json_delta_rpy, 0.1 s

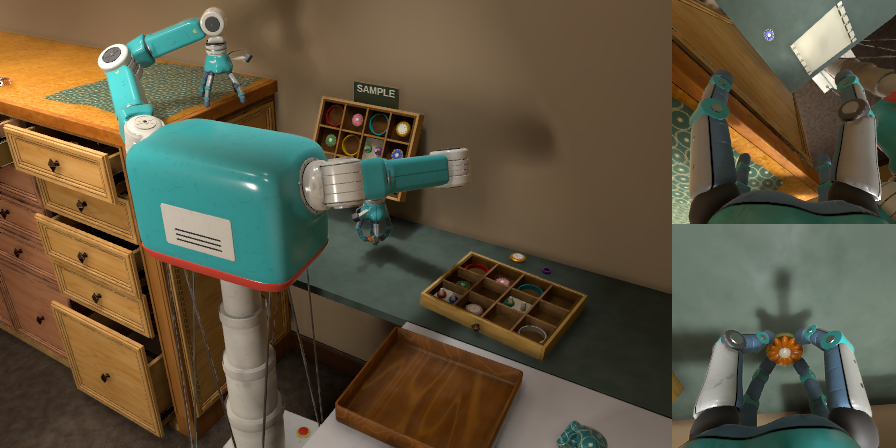R 420 -190 78, 0 0 -100, 85 52 0, 34, tips 0 -23 123, 24 0 123, 0 24 123, -23 0 123. L 386 289 462, 0 0 -100, 0 -100 0, 126, tips 0 73 123, 73 0 123, 0 -73 123, -73 0 123. Base. Camera -1008 -799 1021, 77 40 -50, 45 -89 -2

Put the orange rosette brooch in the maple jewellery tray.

{"right": {"position": {"x": -7.7, "y": -22.5, "z": -0.3}, "grip": 0.15}}
